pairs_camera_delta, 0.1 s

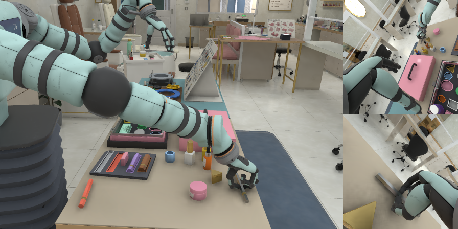R 188 201 805, -2 94 35, 100 1 1, 2, tips 15 28 90, 16 47 91, 5 38 53. L -49 -240 1085, -2 94 35, -84 -20 50, 81, tips 13 10 103, 18 -89 104, 3 -90 105. Base. Camera 466, 2 -94 -35

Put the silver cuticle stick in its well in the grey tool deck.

R: position x=-1 y=-12 z=-4 grip=-2 thumb thumb_x=+0 thumb_y=+4 thumb_z=-2 index index_x=+1 index_y=-4 index_z=-2 middle middle_x=+0 middle_y=+0 middle_z=+0 | L: position x=+0 y=+0 z=+0 | base forward=+0 left=+0 turn_left=+0.0
